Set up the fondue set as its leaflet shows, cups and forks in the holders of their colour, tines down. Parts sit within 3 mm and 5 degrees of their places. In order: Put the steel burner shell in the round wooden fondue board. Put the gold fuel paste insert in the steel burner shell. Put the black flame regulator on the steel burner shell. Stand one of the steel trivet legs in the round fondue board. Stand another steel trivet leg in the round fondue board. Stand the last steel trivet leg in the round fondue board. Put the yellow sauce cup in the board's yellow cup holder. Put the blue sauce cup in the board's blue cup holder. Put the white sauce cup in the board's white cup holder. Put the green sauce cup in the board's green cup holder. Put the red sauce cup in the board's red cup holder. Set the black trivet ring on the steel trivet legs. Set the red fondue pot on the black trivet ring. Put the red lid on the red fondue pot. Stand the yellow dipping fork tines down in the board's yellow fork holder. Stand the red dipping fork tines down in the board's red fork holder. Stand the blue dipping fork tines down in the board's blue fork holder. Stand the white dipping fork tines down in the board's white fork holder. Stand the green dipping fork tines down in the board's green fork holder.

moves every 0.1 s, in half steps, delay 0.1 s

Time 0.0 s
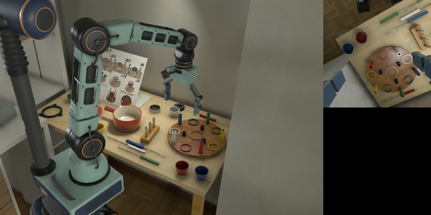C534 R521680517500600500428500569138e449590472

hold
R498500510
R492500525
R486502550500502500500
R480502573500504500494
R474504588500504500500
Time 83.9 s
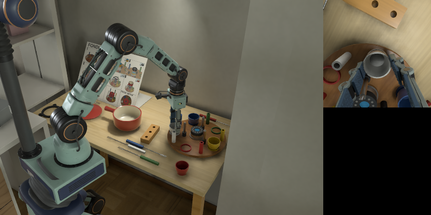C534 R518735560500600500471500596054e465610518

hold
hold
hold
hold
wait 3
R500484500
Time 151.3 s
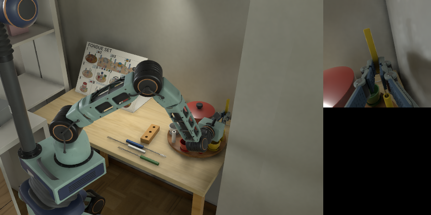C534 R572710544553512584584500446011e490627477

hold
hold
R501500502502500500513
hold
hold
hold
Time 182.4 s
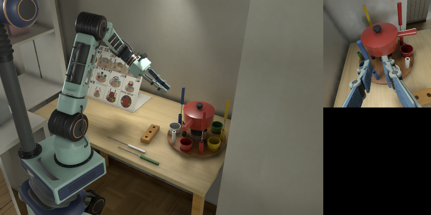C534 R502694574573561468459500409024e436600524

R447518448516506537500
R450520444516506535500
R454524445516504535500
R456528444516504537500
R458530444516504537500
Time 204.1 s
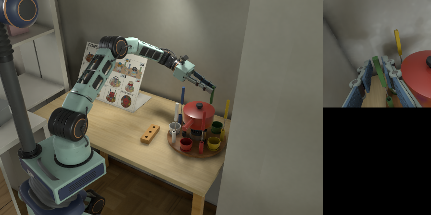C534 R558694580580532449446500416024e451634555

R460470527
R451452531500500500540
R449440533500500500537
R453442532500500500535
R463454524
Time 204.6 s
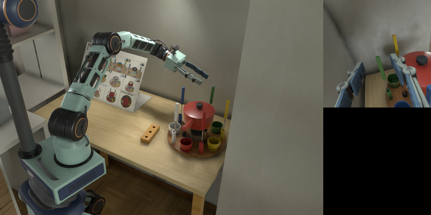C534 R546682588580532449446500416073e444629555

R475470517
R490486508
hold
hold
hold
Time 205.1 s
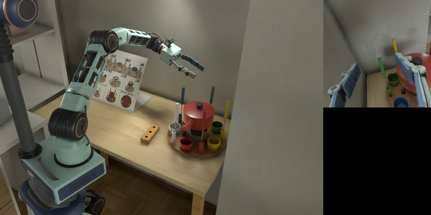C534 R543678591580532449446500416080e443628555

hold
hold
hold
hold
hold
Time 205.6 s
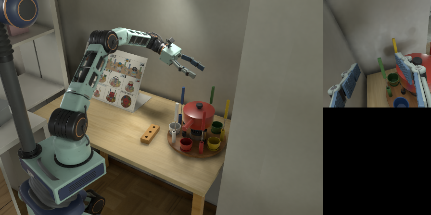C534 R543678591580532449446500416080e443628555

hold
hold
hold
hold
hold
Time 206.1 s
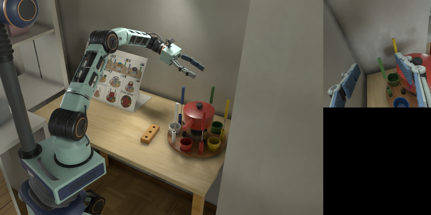C534 R543678591580532449446500416080e443628555

done
